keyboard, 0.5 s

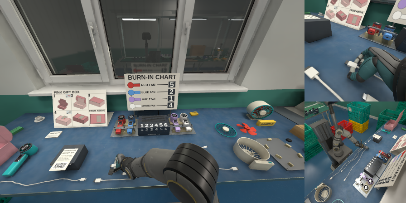R -214 619 299, -56 82 -12, -20 0 98, 7, tips 15 24 90, 15 52 91, 5 37 62. Base. Camera 617, 0 53 85, 100 0 0

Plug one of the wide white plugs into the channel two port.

> r1 x7 thumb 2 14 -7 index 3 -13 -8 middle 0 0 -3
